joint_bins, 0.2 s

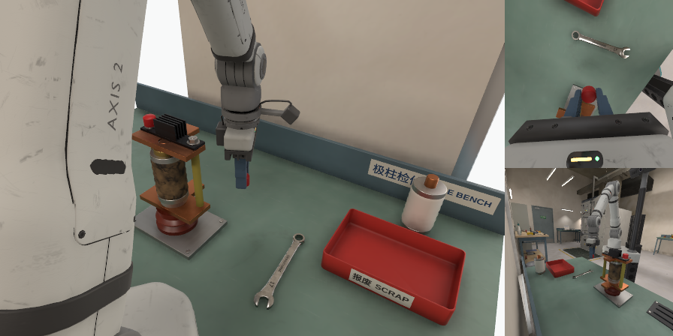R joints -58 25 115 0 40 81, 310 398 197, 0 0 -100, -40 -92 0, 26. Torso joints 526. Base. Camera 162 -135 594, 25 79 -56, 95 -30 0

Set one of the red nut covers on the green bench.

134 145 133 128 105 123 0 128 128 128 128
